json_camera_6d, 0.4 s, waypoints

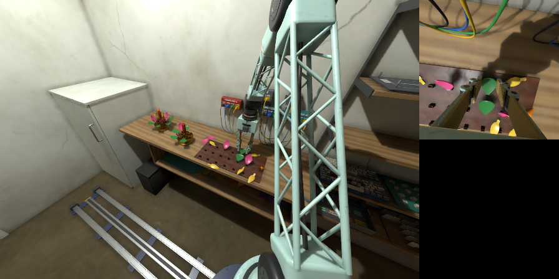R 237 66 980, -2 83 56, 87 29 -40, 45. Base. Head -20 37. Camera 682, 0 -80 -60
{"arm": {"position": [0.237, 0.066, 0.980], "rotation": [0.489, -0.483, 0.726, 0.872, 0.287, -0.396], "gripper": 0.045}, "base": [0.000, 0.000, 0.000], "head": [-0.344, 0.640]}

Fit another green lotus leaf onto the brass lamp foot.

{"arm": {"position": [0.237, 0.066, 0.980], "rotation": [0.488, -0.484, 0.726, 0.872, 0.287, -0.396], "gripper": 0.039}, "base": [0.000, 0.000, 0.000], "head": [-0.344, 0.641]}
